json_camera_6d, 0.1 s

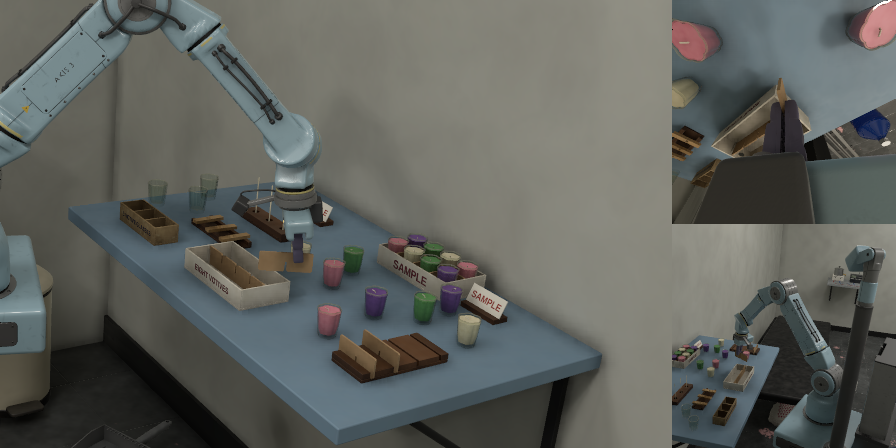R -64 49 1869, 3 93 36, 11 36 -93, 2. Base. Camera 806, 11 -93 -35
{"arm": {"position": [-0.064, 0.049, 1.869], "rotation": [0.993, -0.066, 0.093, 0.111, 0.358, -0.927], "gripper": 0.002}, "base": [0.000, 0.000, 0.000]}

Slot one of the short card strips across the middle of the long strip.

{"arm": {"position": [-0.092, 0.037, 1.892], "rotation": [0.962, -0.126, 0.243, 0.272, 0.364, -0.891], "gripper": 0.000}, "base": [0.000, 0.000, 0.000]}
